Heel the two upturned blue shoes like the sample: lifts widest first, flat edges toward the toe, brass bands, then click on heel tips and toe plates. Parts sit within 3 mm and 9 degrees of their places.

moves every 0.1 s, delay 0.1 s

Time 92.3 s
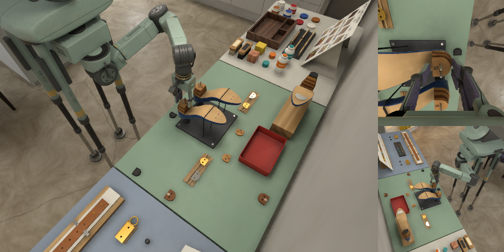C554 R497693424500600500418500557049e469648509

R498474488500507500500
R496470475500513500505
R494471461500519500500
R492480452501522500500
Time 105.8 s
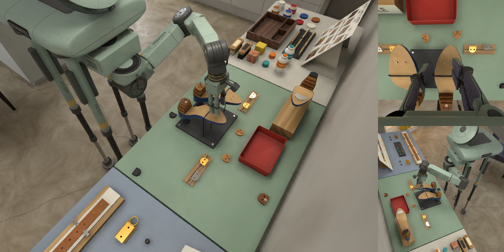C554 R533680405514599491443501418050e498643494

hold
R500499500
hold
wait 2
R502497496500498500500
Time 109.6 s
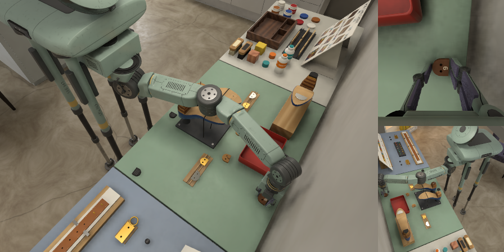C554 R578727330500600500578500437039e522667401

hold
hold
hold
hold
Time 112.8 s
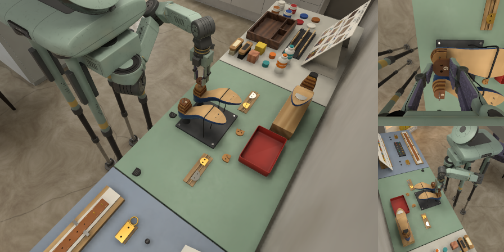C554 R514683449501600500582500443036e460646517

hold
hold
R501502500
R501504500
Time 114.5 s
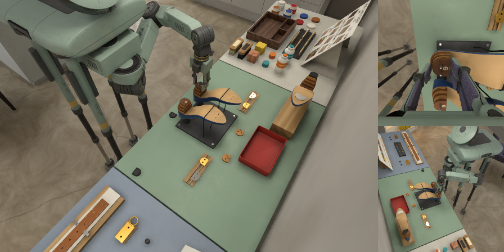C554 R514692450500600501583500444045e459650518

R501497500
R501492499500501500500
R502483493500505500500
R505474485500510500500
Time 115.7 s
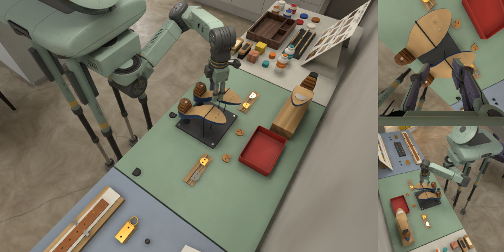C554 R529671413499600500525501403051e494638495

R521512444499529499500e540510453
R521517445499529499500
R521523449500527499500
R520530450500525499500
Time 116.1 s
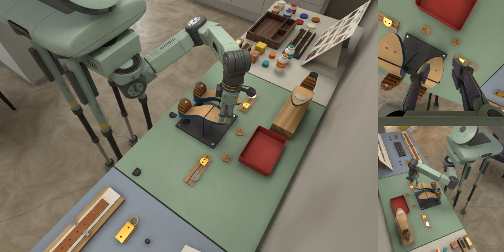C554 R539677390499600500483500401051e512641475

R517538456499520499500
R515545463499514499500
R511551473499508499500
R507555484
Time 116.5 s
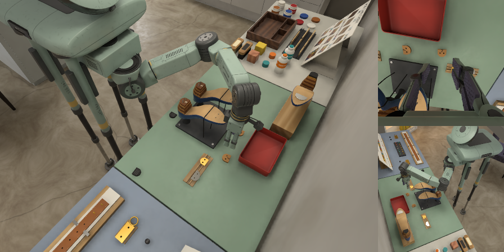C554 R546693373499600501458501409051e522649459

R502554496
R499546505
R497536509
R497523508
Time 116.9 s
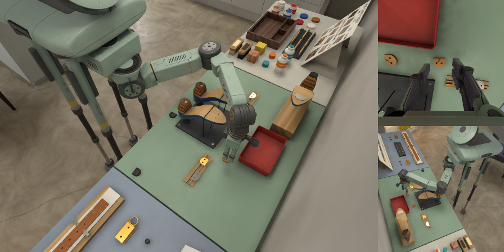C554 R546714371500600501457501410051e525659458

R499511504
R499505502
hold
hold
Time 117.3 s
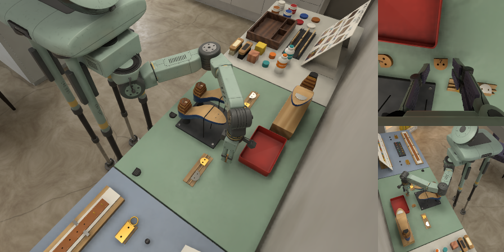C554 R546718373500600500457500410051e524662461

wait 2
R500504500
R500509500
R500515500500501500500e501511502
R500518500
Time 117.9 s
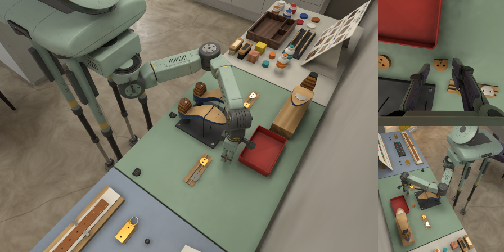C554 R546721373500600500457500410051e524663461

R500516500500501500500
R500510500500501500479
R499505500
R500502500
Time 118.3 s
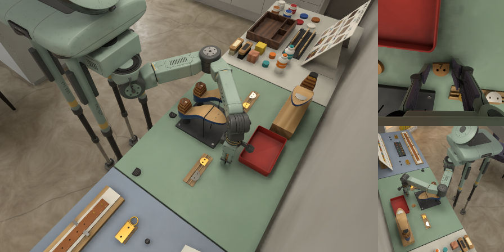C554 R546727373500600500455500410048e525667461

R500501500
hold
hold
hold
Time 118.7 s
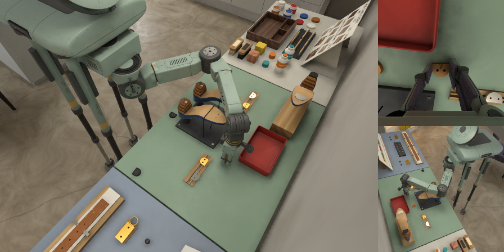C554 R546727373500600500455500410038e525667461

hold
R499494500
R496486501
R491472502500501500500
R487460502
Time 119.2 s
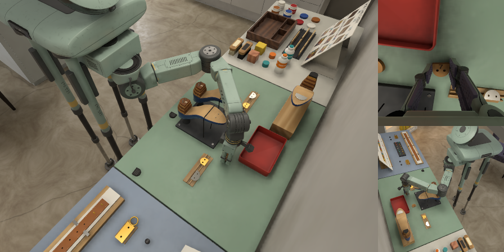C554 R545724373500600500455500410037e525666461

R484449503500502500500
R482444504500502500490
R482444506501502501500
R483444509501503501500e492475502
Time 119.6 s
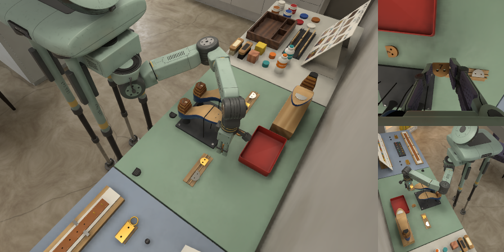C554 R538704374501600499453500412037e522656463

R483446515e490478508
R483453523500502501500
R479465533500503501500
R475477542
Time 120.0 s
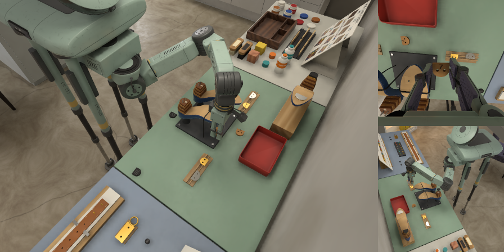C554 R531682380501600500450500413037e518646467

R471491547501502501500e473492545
R468501550501503501500e467494549
R465508550501503501500e466504550
R464511547500502501500e460504548
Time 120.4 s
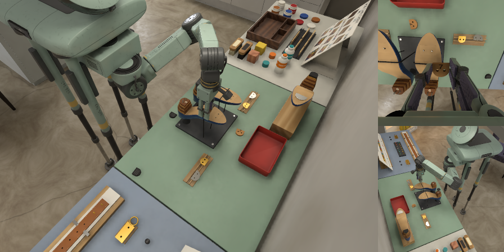C554 R518676399501600500447500415037e506643485

R464512545501502501500e458505545
R466511541501502501500e457504539
R474510531e460501530
R481508521500501502500e470501521
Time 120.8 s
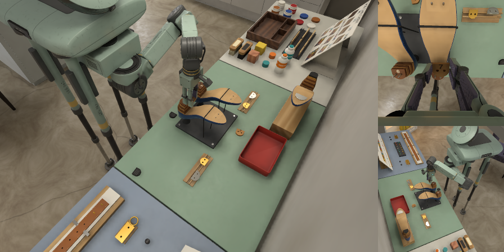C554 R503681418501600500444501417037e489645503

R490504511
hold
hold
hold
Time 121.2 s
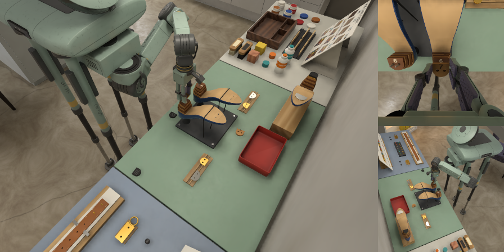C554 R498683423500600500443500418037e481646509

R500502500
R500505500
R500510500
R500513500
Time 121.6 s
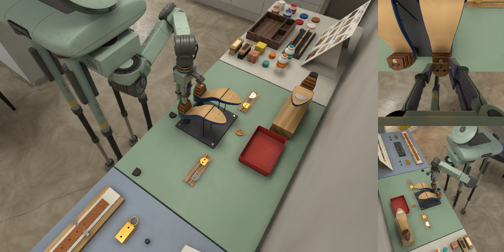C554 R498684423500600500443500418037e481646509

R500513500
R500511500500499499500
R500506500
hold
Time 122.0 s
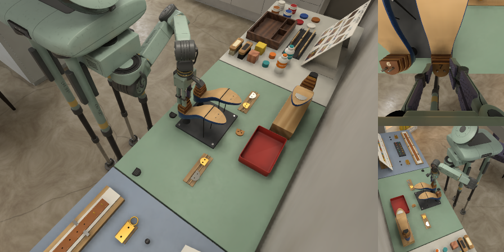C554 R498689423500600500444500417037e481648510

hold
R501500500500501500510
R500500500500501500509
R500500500500500500500
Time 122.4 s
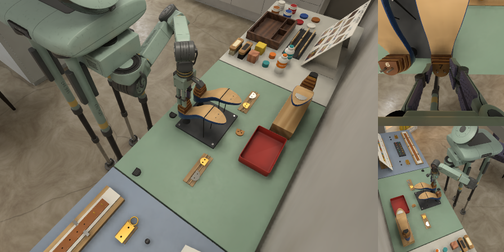C554 R498690423500600500443500418037e481649510

hold
hold
hold
R502498499
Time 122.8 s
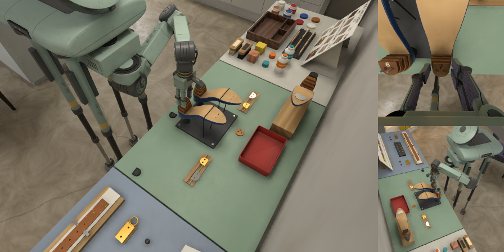C554 R498690423500600500444500417047e481649510

R505493499
R513485497501499501500
R525477493
R538473489501498502500
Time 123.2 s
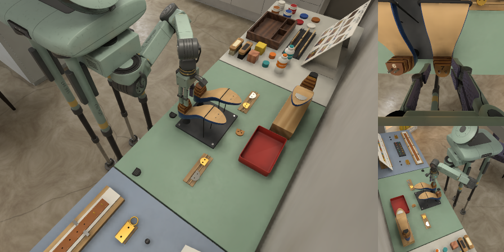C554 R502685422499600501444500417047e482647508

R548474487501498502500
R556478485501498502500
R560485484502498502500
R562495483502498501500
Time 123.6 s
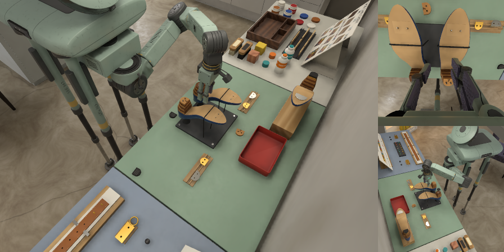C554 R524675417495600502447499415047e492640498

R561504483501498501500
R559513484501498501500
R558522485502497501500
R553534486502497501500
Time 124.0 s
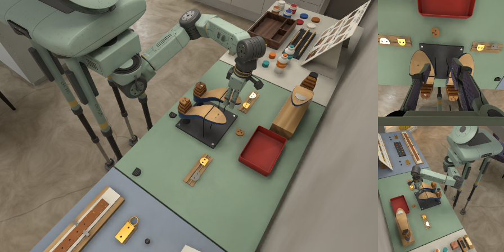C554 R549677411491600504449499414047e506640483

R545544488501498501500
R533551491501498500500
R521557494501498500500
R508557498501498501500
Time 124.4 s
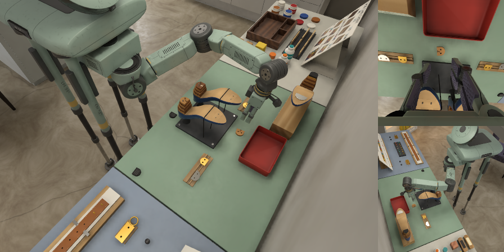C554 R566696406488599506453499412047e516648472

R497552501501498501500
R492541502501499500500
R491527502501499500500
R494513502
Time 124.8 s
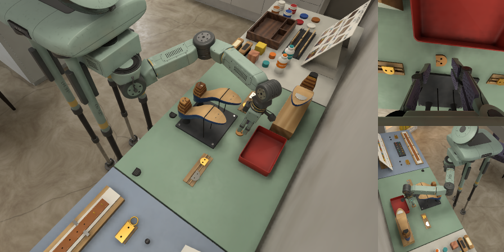C554 R565716407486599507455500411047e519658473

R497505501
hold
R500500500
hold
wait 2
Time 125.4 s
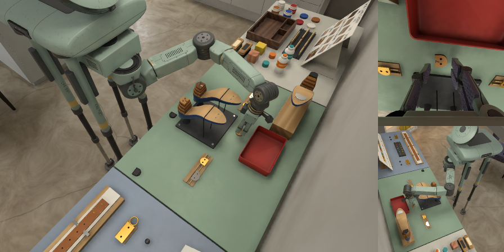C554 R564718407486599507455500411047e518659475

R500505500
R500510500
R500515500
R500518500
R500516500
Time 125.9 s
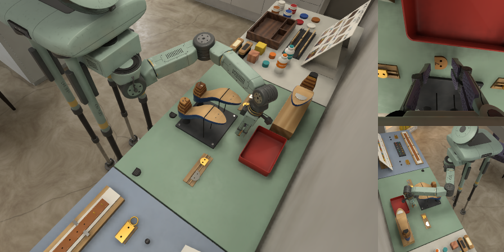C554 R564721407486599507455500411047e518661475

R500511500500501500479
R500505500
R500502500
R500501500
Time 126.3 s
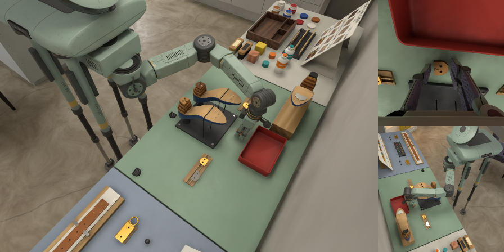C554 R564726407486599507455500411041e519663475

hold
hold
hold
R500501500500500500490
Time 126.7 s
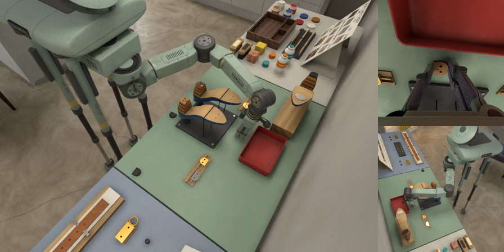C554 R564727407486599507455500411033e519663475

hold
hold
R501494499500502500500
R503484497499505500500
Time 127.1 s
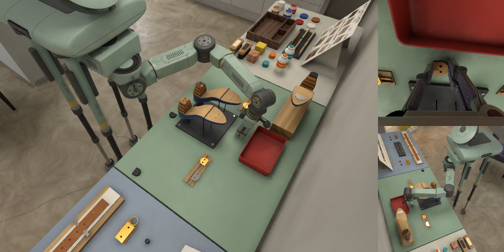C554 R564727407486599507454500411033e519663475

R506469494498511499500
R509456493498517499500
R510444493499523499500
R508439494499527499500
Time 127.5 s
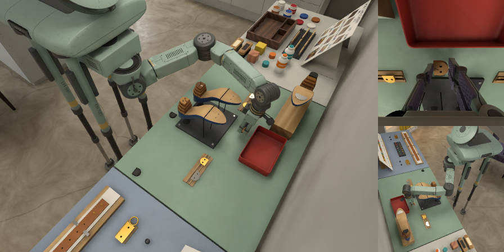C554 R567715405488599507441499419033e519658472

R500440499499528498500
R492442507499528498500
R479452518499528499500e486484518
R468464527499528500500e480488531
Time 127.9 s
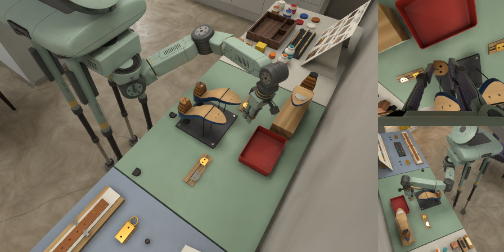C554 R567689405494599509414500449033e517647470

R460478535500528500500e468482542
R453488540501528500500e463487547
R451498542501527501500e463501548
R451503543502528501500e457500547
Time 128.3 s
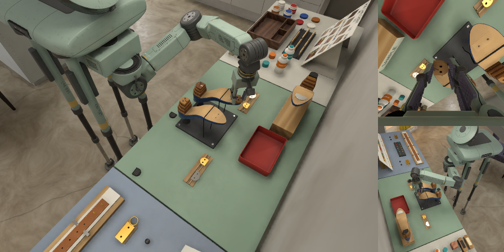C554 R551678418501599510401502488033e504641486

R449507543502528501500e452503546
R449507542502528501500e446501543
R453509540502526501500e446506538
R456509537503524501500e444504532
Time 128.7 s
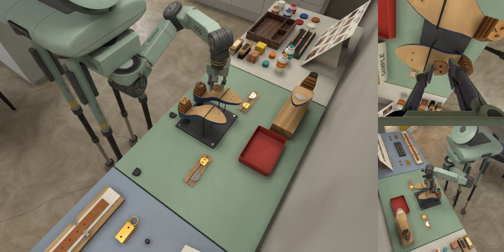C554 R529679435506599512404503529033e484642505

R465507529503519501500e454506523
R475505521502513502500e466503514
R488503510501506502500e482500507
R496502503e493499503
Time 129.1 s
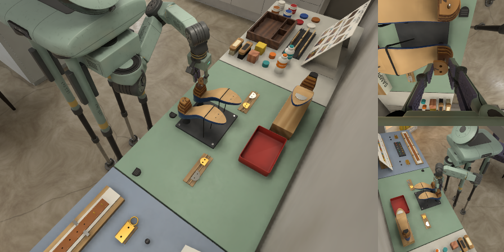C554 R514682448510599513417501555033e464644515

R500501500500500500500e499500500
Re499500500
hold
hold
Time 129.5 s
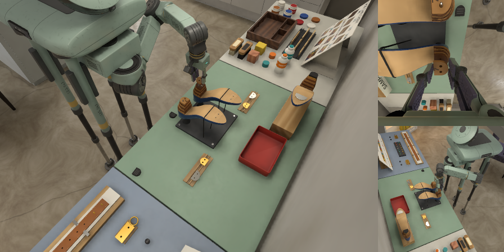C554 R513683448509599513418500557033e462644515

R499502500
R499505500500501500500
R500510500
R500514500
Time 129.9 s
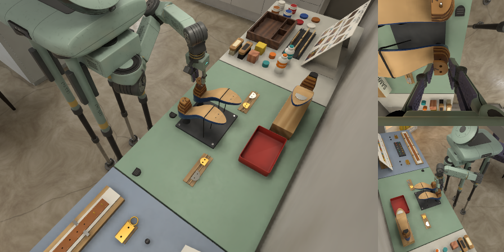C554 R513683448509599513418500557033e462644516

R500514500501500499500
R500511500
R499506500500500500500
hold
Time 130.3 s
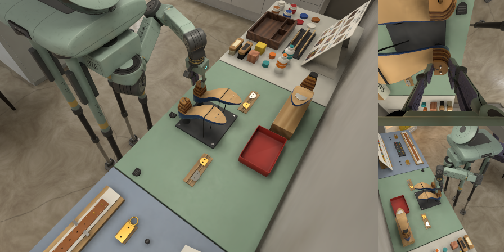C554 R513689448510598514418500557033e462646516

R500501500
hold
R500501500500500500510
R500501500500500500509
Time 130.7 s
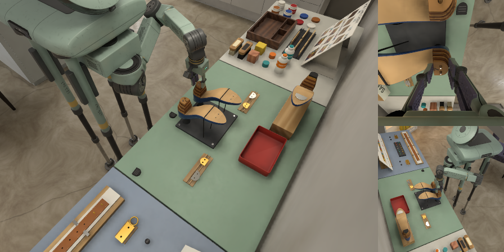C554 R513689448510599514418500557033e462646516

hold
hold
R500499500
R502494500
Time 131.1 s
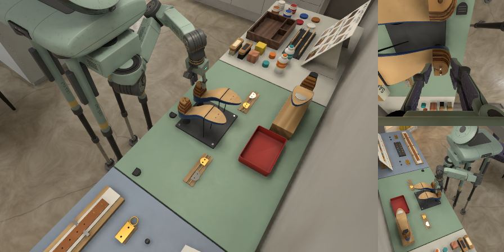C554 R513689448510599514418500557042e462647517

R507488500499500500500
R517480500498500501500
R528475500498500502500
R542478499497500503500
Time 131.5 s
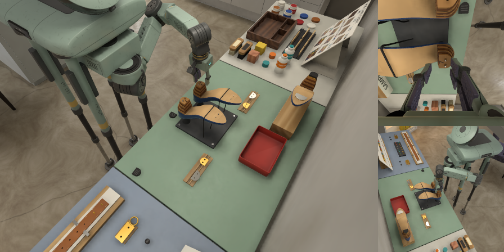C554 R518683448509599512418501557042e464645515

R552487499497500503500
R557501499497500502500
R558512499496500502500
R557522499496500502500e533512485
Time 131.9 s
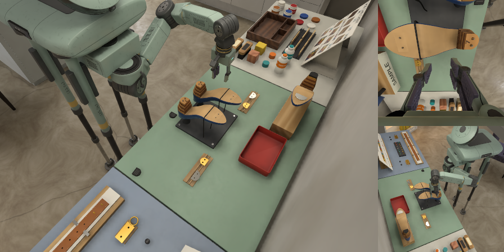C554 R540679448504600507418499557042e478644509

R555530499496500502500
R551536499497500501500
R549540499498500500500
R543545499499500500500
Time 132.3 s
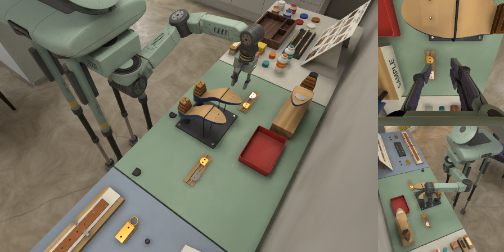C554 R563692449500600501418499557042e492650503

R535547499499500499500
R523545500
R510537500
R501525500500500499500
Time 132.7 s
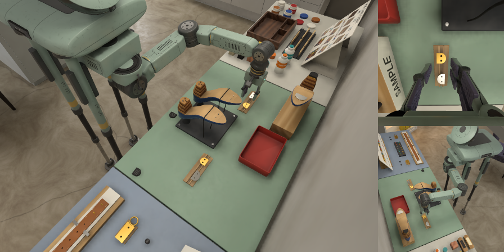C554 R576711449499600500418499557042e501660498

R496514500
R496505500
hold
hold
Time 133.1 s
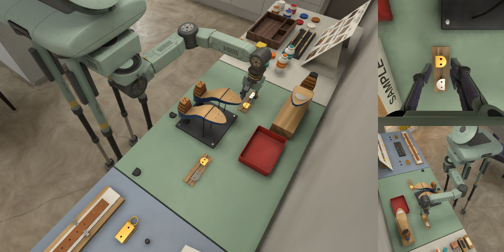C554 R575716449500600500418500557042e500664500

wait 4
R500506500
R500512499
R500517499
R500518500
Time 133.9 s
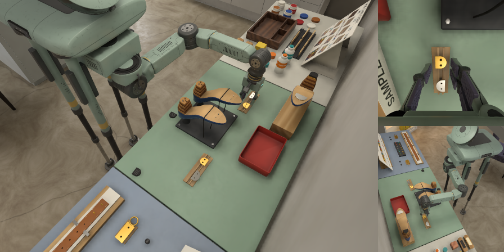C554 R575718449500600500418500557042e500665500

R500514500
R499509500
R500505500
R500502500
